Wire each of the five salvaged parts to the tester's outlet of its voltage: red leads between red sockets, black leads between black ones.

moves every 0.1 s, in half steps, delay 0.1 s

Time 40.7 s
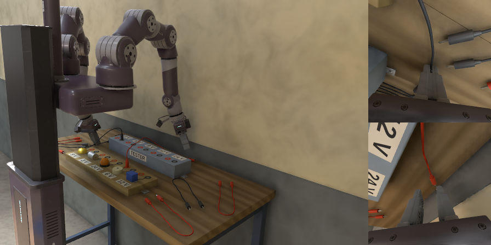C514 R510614583537593500497501600028e480492564 L396629631529593523414515549002e379506623

R504514504
hold
hold
hold
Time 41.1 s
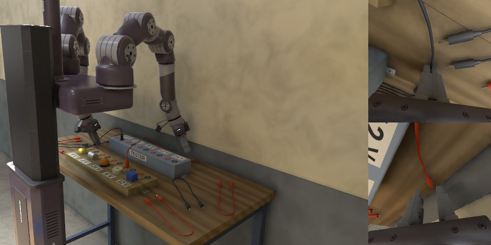C514 R510616585541591501494501600028e478497566 L396629631529593523414515549002e379506623

hold
hold
R503500497
R503500494499500499500 L501496496
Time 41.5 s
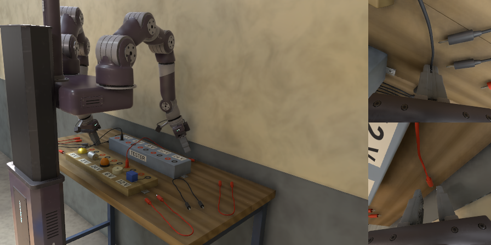C514 R511616585541591501494501600028e478497566 L396629631529593523414515549002e379506623

R503498494
hold
hold
hold
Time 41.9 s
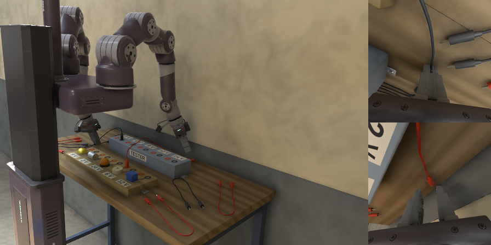C514 R511616584542591501494502600028e479497566 L396629631529593523414515549002e379506623

R503512497503496500493 L501498499500500500519
R507526499503490500500
R507534499503490500500 L500498497
R507534499503492500500 L500496497
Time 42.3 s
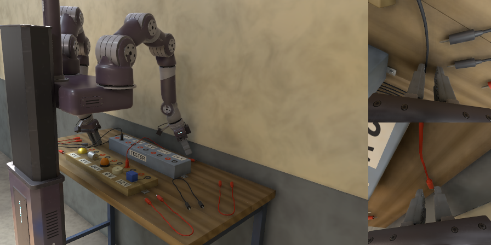C514 R512620584542591504490501599021e479500566 L396629631529593523414515549021e379506623

R507530499 L499490499
R504524499e497532483 L499482499500500500506
R501516499e494524483 L500470497
R500510497 L501464496
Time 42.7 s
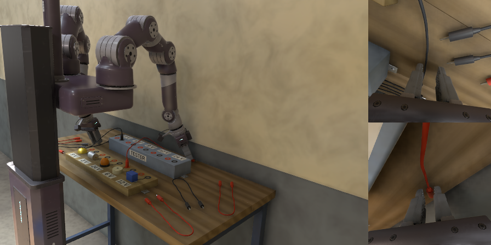C514 R513627585542591505487500599021e479509563 L396625631529593523414515549027e379502623

L500474497
R500502497
hold
R500498500500498500480
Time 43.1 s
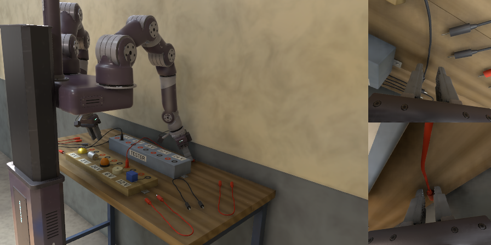C514 R513628585542591505487500599021e479510562 L396622631529593523414515549027e379499623

hold
R500498497
hold
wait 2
R500488497 L511478511506506503500
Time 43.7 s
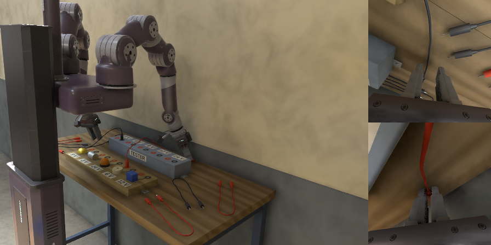C514 R513628585542591506487500599012e479510562 L396622631529593523414515549027e379499623

R497474497501502501500 L524460524510512504500
R494458497506508511500 L538462535516516507500
R490448496510514521500 L545476543518518507500
R480438497510518527500 L539494537516516507500
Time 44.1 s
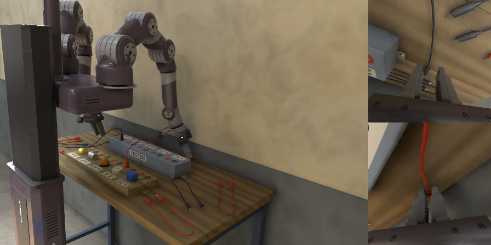C514 R513623585539592506489498599012e480504562 L401616636528592527417508556027e385494621

R467430498511520528500 L525506526510512504500
R452422500513520530500 L511506511507506501500
R441418500513518530500
R429416500511518531500 L499498499
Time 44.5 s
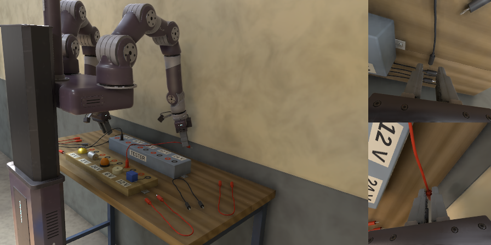C514 R505606585519598511506487599012e482481559 L407616642527591533423500563027e391495620

R424418500511520531500
R422420501511520531500
R421422503513518530500
R419430501511518531500
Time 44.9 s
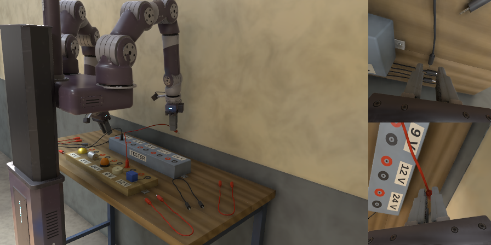C514 R491590586502598518522482596012e480467559 L407616642527590533423500563027e391495620

R419434501511520531500
R419442498511520531500
R419448501513518530500
R424460503513518530500 L500498497
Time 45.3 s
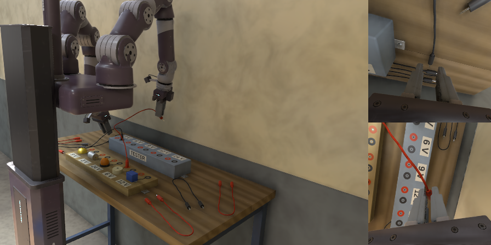C514 R474576587485595527539481590012e475454554 L407616642527590533423500563027e391495620

R429472503513518533500
R436492501513518533500
R446510500513520530500
R458528500514520528500
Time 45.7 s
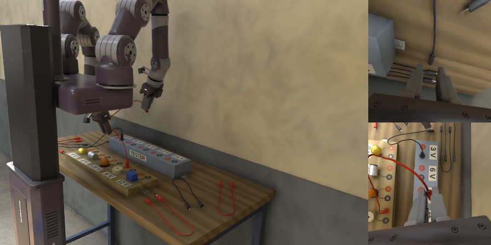C514 R457571588467586539557485581012e472454554 L407616642527590533423500563027e391495620

R466544500514520528500
R479554499513520530500
R486558497514520528500
R490556496514520528500
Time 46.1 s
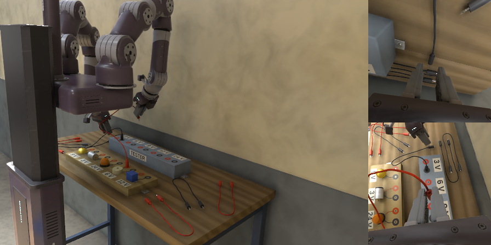C514 R451580588457574552571492570012e480472562 L407616642527590533423500563027e391495620

R496552496513518527500
R499542496510512518500
R499532496504508510500
R499516496
